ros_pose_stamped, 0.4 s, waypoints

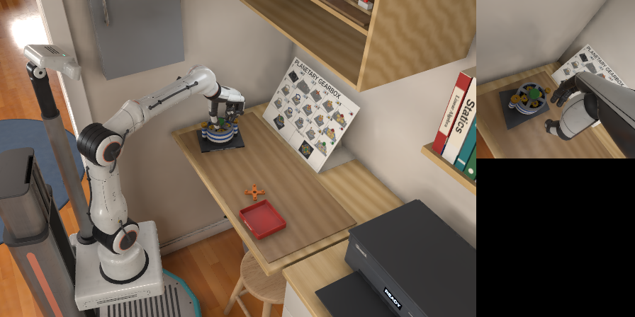R 497 361 166, 0 -1 -100, 79 61 0, 46, tips 22 34 176, 33 101 178, 9 101 177, -14 57 93, -30 56 84. Base. Camera 215 -1037 1245, 18 73 -67, 97 -23 1
pose: {position: {x: 0.4970, y: 0.3605, z: 0.1663}, orientation: {x: 0.441, y: 0.897, z: -0.005, w: 0.005}}
gripper: {position: 0.0458}
thumb: {thumb_x: 0.0216, thumb_y: 0.0336, thumb_z: 0.1761}
index: {index_x: 0.0334, index_y: 0.1006, index_z: 0.1780}
middle: {middle_x: 0.0088, middle_y: 0.1009, middle_z: 0.1775}
ring: {ring_x: -0.0142, ring_y: 0.0571, ring_z: 0.0933}
little: {little_x: -0.0300, little_y: 0.0557, little_z: 0.0842}
base: {forward: 0.0000, left: 0.0000, turn_left: 0.000}

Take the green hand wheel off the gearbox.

pose: {position: {x: 0.4889, y: 0.4423, z: 0.1461}, orientation: {x: 0.375, y: 0.927, z: 0.004, w: 0.001}}
gripper: {position: 0.0492}
thumb: {thumb_x: 0.0214, thumb_y: 0.0312, thumb_z: 0.1764}
index: {index_x: 0.0334, index_y: 0.1021, index_z: 0.1782}
middle: {middle_x: 0.0087, middle_y: 0.1020, middle_z: 0.1777}
ring: {ring_x: -0.0137, ring_y: 0.0573, ring_z: 0.0941}
little: {little_x: -0.0295, little_y: 0.0558, little_z: 0.0846}
base: {forward: -0.0001, left: 0.0000, turn_left: 0.000}
